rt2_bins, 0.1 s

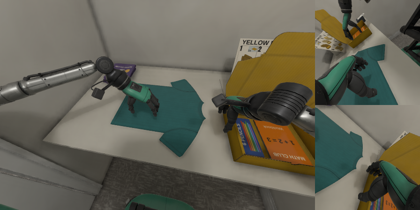R 444 -165 111, 0 0 -100, 100 0 0, 70, tips 15 3 125, 21 89 125, 4 89 125, -12 89 122, -28 91 109. L 436 146 99, 0 0 -100, -7 100 0, 77, tips 15 -2 124, 21 -98 126, 4 -90 125, -12 -90 121, -28 -90 109. Base. Head 11 39. Camera 148 17 473, 66 15 -73, 20 -98 -3

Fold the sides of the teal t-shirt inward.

0 123 142 124 128 128 128 87 128 129 128 128 127 128 128 128 128 128 127 128 128 127 128 127 141 125 128 127 126 79 128 126 128 128 131 128 128 129 128 128 129 128 128 129 128 128 128 128 128 128
